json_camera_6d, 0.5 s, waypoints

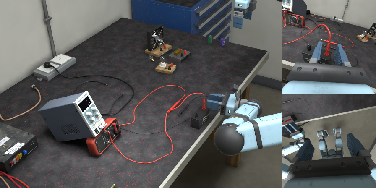R 440 -319 1697, 5 82 57, 56 -50 67, 94. L 296 30 1651, -93 -17 33, 37 -55 75, 36. Camera 1938, -5 -82 -57
{"right": {"position": [0.440, -0.319, 1.697], "rotation": [-0.830, -0.281, 0.481, 0.555, -0.497, 0.667], "gripper": 0.094}, "left": {"position": [0.296, 0.030, 1.651], "rotation": [-0.051, -0.818, -0.573, 0.369, -0.549, 0.750], "gripper": 0.036}}

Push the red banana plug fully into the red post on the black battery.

{"right": {"position": [0.440, -0.319, 1.697], "rotation": [-0.830, -0.281, 0.481, 0.555, -0.497, 0.667], "gripper": 0.094}, "left": {"position": [0.356, -0.005, 1.595], "rotation": [-0.051, -0.818, -0.573, 0.367, -0.549, 0.751], "gripper": 0.036}}
